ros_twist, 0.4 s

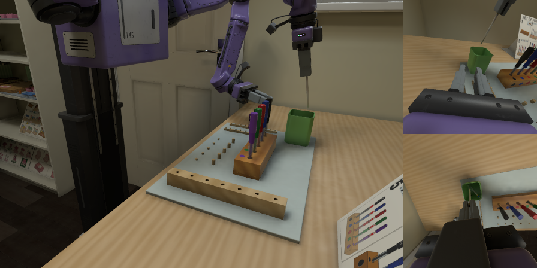R 612 109 233, 20 14 -97, -2 -99 -15, 5. L 498 208 109, 93 -31 -21, -32 -95 0, 24. Base. Camera 630 -701 333, -36 86 -37, 92 39 2

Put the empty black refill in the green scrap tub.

right_twist: {linear: {x: 0.001, y: 0.001, z: -0.003}, angular: {x: 0.00, y: 0.00, z: 0.00}}
right_gripper: {position: 0.000}
left_twist: {linear: {x: 0.000, y: 0.000, z: 0.000}, angular: {x: 0.00, y: 0.00, z: 0.00}}
left_gripper: {position: 0.024}
cmd_vel: {linear: {x: 0.000, y: 0.000}, angular: {z: 0.000}}
